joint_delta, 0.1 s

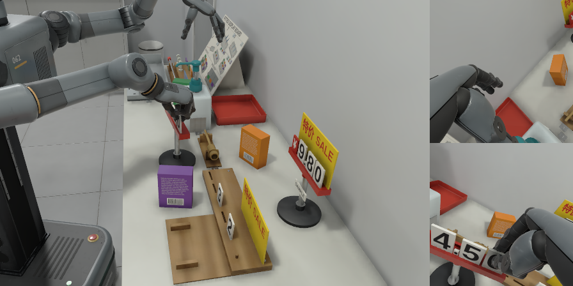R joints 73 75 -68 124 68 -45 58, 580 -67 1004, 2 30 -95, 92 37 13, 0, tips 16 38 123, 24 52 125, 6 53 124, -13 42 57. L joints 66 63 -30 110 65 -101 53, 601 215 1150, 0 0 -100, -100 -7 0, 96, tips 17 13 122, 29 -106 123, 6 -107 125, -18 -107 121. Torso joints 583. Camera 764 -964 1483, -8 85 -53, 99 11 4

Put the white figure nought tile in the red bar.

R496499498500494502502500t504520492i499488496m500493496r500501500
